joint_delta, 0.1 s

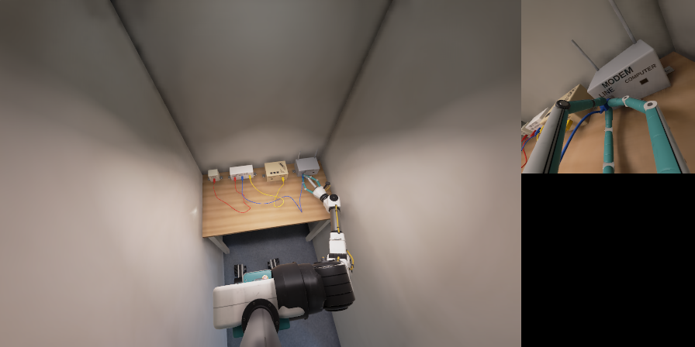R joints 4 25 10 73 100 -36 77, 658 -406 48, 91 32 -25, -11 -40 -91, 6, tips 0 -10 199, 5 3 196, -10 7 199. Torso joints 537. Base. Camera 39 -19 1225, 50 -7 -86, -14 -99 0

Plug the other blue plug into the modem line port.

R513499504477506490486494t499514495i499499500m514480492 B500500500
